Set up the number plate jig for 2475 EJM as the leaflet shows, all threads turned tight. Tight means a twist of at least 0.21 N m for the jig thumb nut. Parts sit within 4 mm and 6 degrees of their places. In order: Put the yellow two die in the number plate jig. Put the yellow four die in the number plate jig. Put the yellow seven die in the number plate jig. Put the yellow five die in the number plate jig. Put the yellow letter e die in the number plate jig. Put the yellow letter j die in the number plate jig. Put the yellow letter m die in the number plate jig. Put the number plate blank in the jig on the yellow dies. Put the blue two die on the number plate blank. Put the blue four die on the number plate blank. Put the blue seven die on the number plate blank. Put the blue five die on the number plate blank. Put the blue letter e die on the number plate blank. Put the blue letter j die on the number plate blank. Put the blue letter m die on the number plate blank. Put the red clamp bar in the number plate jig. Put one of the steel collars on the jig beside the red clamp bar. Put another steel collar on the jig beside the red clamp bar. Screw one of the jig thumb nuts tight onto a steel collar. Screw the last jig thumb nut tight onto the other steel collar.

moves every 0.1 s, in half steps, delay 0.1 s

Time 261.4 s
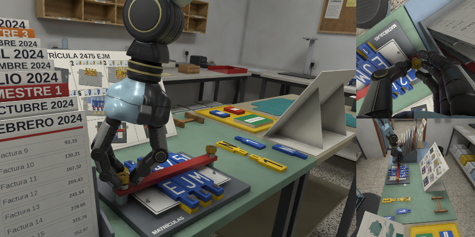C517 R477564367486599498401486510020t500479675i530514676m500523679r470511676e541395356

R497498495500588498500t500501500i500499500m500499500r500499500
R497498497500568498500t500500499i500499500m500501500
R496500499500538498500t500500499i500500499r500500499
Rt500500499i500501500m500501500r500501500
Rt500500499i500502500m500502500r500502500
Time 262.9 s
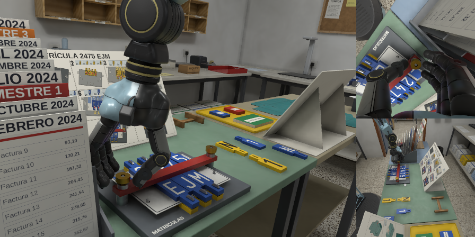C517 R477564367486599497401486491034t500470675i530527678m500527678r470527678e542395357

R499500504499394504500
R498500502499394504500i500501501
R498500502501394504500e534534577
R498500502502394502500
R498500500500394502500
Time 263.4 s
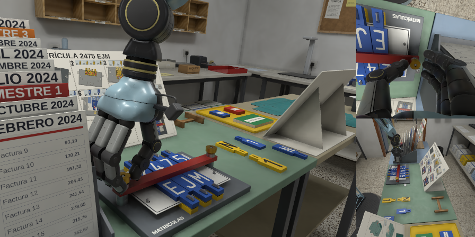C517 R477564367492599488450485414034t500470675i530527678m500527678r470527678e551402377

R498500502500394502500
R498500500501394504500r500502500
R498500498501394504500
R498500498502396502500t500501501i500497500m500498500r500497500
R498502500502408502500t500504501i500493500m500494500r500493500
